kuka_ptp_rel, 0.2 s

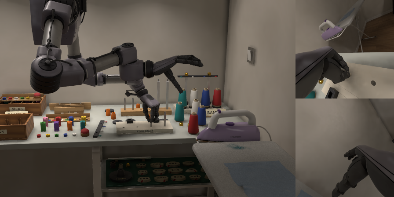R joints -15 57 134 154 44 -111, 506 -353 418, 80 -19 -57, 58 4 81, 96, tips 15 -12 123, 26 105 124, 5 106 125, -16 106 122, -40 102 103. L joints -4 6 94 38 -62 -53, 430 223 64, 5 -5 -100, -71 70 -7, 2, tips 16 -37 124, 21 -52 124, 5 -55 125, -12 -42 56, -28 -40 51. Torso joints 714. Base. Camera 213 -1674 704, 10 96 -26, 99 -10 1

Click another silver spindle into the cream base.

R: PTP_REL {A1 0.04, A2 -0.15, A3 -0.04, A4 0.01, A5 -0.08, A6 -0.13}
L: PTP_REL {A1 -0.31, A2 0.25, A3 2.47, A4 -0.46, A5 -1.67, A6 1.51}
L: GRIP(2.4)
L: SET_index({index_x 0.1, index_y -1.2, index_z -0.5})
L: SET_middle({middle_x 0.0, middle_y -1.3, middle_z 0.3})
